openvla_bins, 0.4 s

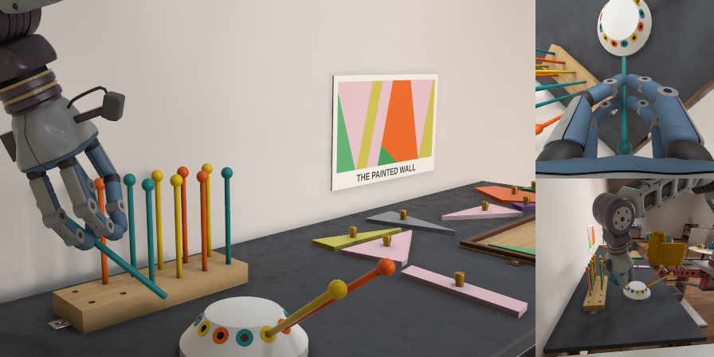R -185 56 661, 35 88 32, -11 37 -92, 0, tips 18 -5 146, 18 8 146, -18 9 147, -18 -11 147. Base. Camera 326, 0 -98 -18

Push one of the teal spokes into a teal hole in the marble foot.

133 131 129 128 128 128 0 128 128 128 128 128 128 128 128 128 128 128 128 128 128 128
